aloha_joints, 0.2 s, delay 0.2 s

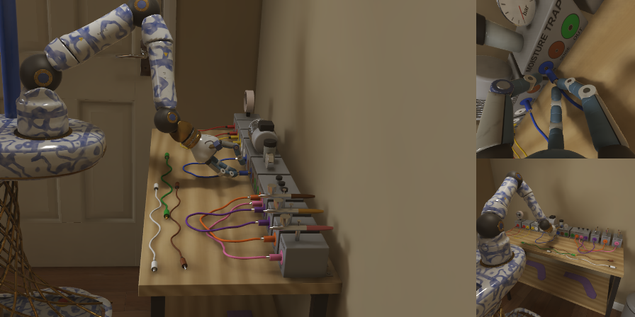R joints -18 52 -34 124 -28 -53 -143, 621 -42 41, 79 5 -61, -61 -2 -79, 19, tips 0 -32 146, 9 6 148, -7 6 148. Torso joints 531. Base. Camera 421 -1585 660, 13 93 -35, 99 -11 6
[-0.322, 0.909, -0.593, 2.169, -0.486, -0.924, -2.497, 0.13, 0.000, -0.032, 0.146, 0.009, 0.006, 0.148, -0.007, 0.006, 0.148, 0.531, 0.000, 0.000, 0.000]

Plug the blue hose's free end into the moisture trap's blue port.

[-0.308, 0.909, -0.592, 2.153, -0.516, -0.921, -2.490, 0.03, 0.000, -0.032, 0.146, -0.001, 0.004, 0.144, 0.003, 0.003, 0.143, 0.531, 0.000, 0.000, 0.000]
